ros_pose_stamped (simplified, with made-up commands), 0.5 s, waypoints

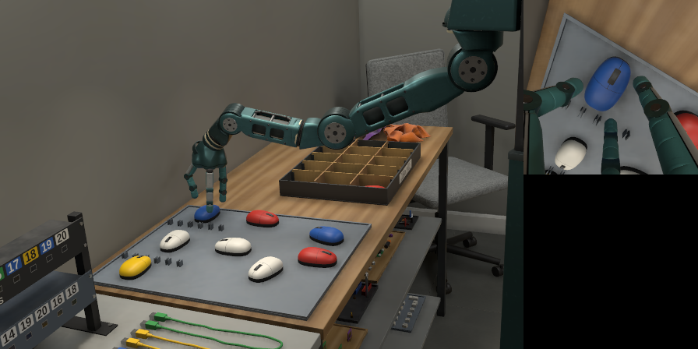R 668 319 67, 11 3 -99, -94 -31 -11, 70, tips 0 -45 153, 35 20 164, -38 22 164. Base. Camera -640 1422 701, 67 -67 -32, -72 -69 -7
pose: {position: {x: 0.6676, y: 0.3189, z: 0.0666}, orientation: {x: -0.808, y: 0.586, z: -0.036, w: 0.045}}
gripper: {position: 0.0696}
thumb: {thumb_x: 0.0000, thumb_y: -0.0446, thumb_z: 0.1529}
index: {index_x: 0.0349, index_y: 0.0202, index_z: 0.1642}
middle: {middle_x: -0.0385, middle_y: 0.0222, middle_z: 0.1636}
base: {forward: 0.0000, left: 0.0000, turn_left: 0.000}

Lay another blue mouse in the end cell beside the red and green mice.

pose: {position: {x: 0.6673, y: 0.3187, z: 0.0385}, orientation: {x: -0.813, y: 0.579, z: -0.037, w: 0.049}}
gripper: {position: 0.0695}
thumb: {thumb_x: 0.0000, thumb_y: -0.0443, thumb_z: 0.1529}
index: {index_x: 0.0345, index_y: 0.0201, index_z: 0.1642}
middle: {middle_x: -0.0389, middle_y: 0.0221, middle_z: 0.1636}
base: {forward: 0.0001, left: 0.0000, turn_left: 0.000}
